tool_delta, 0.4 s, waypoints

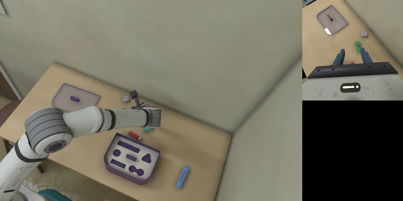R -11 1001 545, -37 78 50, 80 0 60, 50. Base. Camera 1140, 8 85 52, 100 -9 0

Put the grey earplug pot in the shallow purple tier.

R525560638469498540500
